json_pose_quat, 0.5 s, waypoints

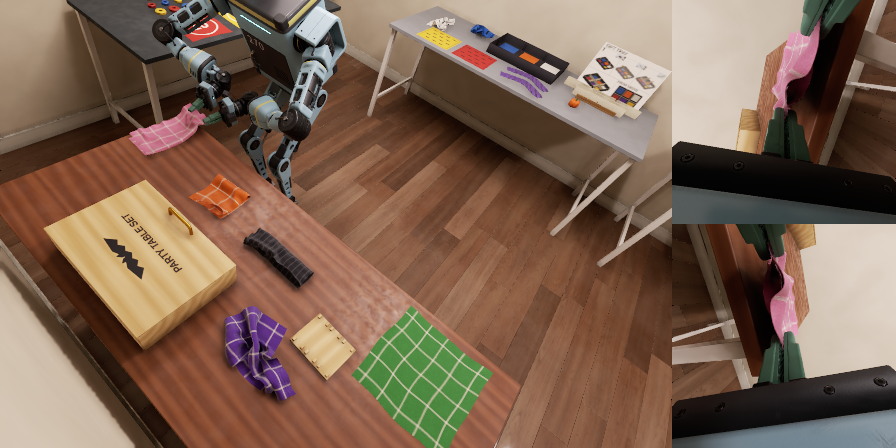R 453 -58 36, 95 21 -22, 22 1 98, 3. L 457 42 43, 95 -22 -20, -20 -1 -98, 2. Base. Camera 1186 1112 1005, -58 -29 -76, -63 75 19
{"right": {"position": [0.453, -0.058, 0.036], "rotation": [0.385, 0.499, 0.599, 0.494], "gripper": 0.003}, "left": {"position": [0.457, 0.042, 0.043], "rotation": [0.381, -0.498, 0.593, -0.506], "gripper": 0.002}, "base": [0.000, 0.000, 0.000]}

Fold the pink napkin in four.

{"right": {"position": [0.470, -0.058, 0.066], "rotation": [0.322, 0.551, 0.632, 0.439], "gripper": 0.002}, "left": {"position": [0.474, 0.041, 0.073], "rotation": [0.318, -0.546, 0.630, -0.450], "gripper": 0.001}}
